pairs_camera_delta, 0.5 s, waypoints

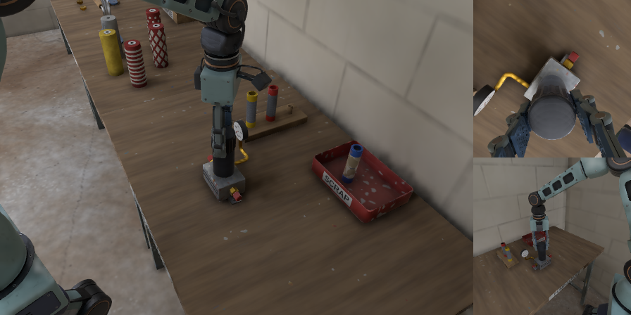R -29 -39 797, -1 73 68, -18 67 -72, 52. Base. Camera 662, 2 -73 -68

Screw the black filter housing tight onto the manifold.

position x=-1 y=+0 z=+0 rotation rx=-0.5 ry=+45.8 rz=+42.7 grip=-16 | base forward=+0 left=+0 turn_left=+0.0
